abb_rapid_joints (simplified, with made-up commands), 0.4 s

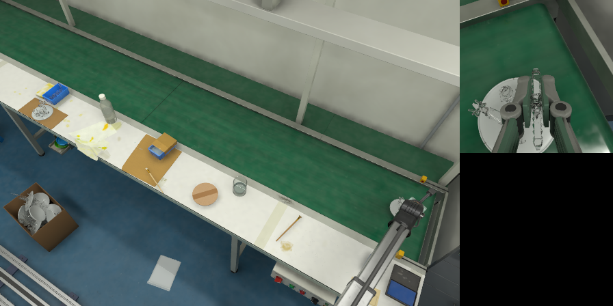R joints 10 89 285 265 -10 -42 -166, 1205 -227 104, 70 -24 -67, -33 -95 0, 9. Torso joints 541. Base. Camera 162 116 1454, 50 30 -81, 53 -85 1
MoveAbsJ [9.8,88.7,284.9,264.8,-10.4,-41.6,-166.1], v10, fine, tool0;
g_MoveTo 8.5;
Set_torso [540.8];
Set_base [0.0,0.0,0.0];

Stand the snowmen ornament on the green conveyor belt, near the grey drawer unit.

MoveAbsJ [9.8,87.3,286.1,266.2,-10.9,-40.2,-165.3], v60, fine, tool0;
g_MoveTo 0.0;
Set_base [0.0,0.1,0.0];
